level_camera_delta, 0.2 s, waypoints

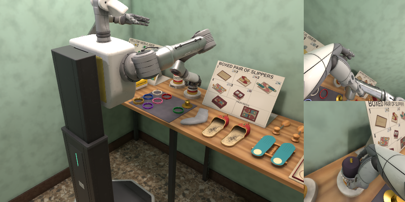R 271 768 1660, 6 84 53, 99 2 -15, 44, tips 12 11 134, 17 93 136, 7 49 67, -12 47 60. L -61 343 1677, 86 16 -48, -47 -13 -88, 104, tips 9 10 133, 25 -112 135, 6 -113 135, -11 -113 131. Base. Camera 857, 0 47 88, 100 1 0

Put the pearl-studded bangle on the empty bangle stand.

R500506500500500500485t500512499i501489500m500500500r500499500 L500500500500500500500t500500500 B500500500
